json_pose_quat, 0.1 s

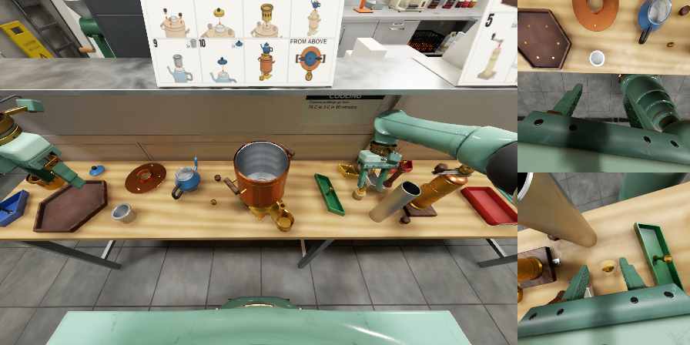R 497 -398 92, -40 -1 -92, 1 100 -2, 55. L 379 448 284, 0 0 -100, -20 -98 0, 74. Base. Head 0 52. Camera 148 0 601, 62 0 -78, 0 -100 0
{"right": {"position": [0.497, -0.398, 0.092], "rotation": [0.205, -0.005, -0.979, 0.007], "gripper": 0.055}, "left": {"position": [0.379, 0.448, 0.284], "rotation": [0.002, 0.995, -0.100, -0.002], "gripper": 0.074}, "base": [0.000, 0.000, 0.000], "head": [-0.001, 0.901]}

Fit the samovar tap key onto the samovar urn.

{"right": {"position": [0.499, -0.397, 0.090]}}
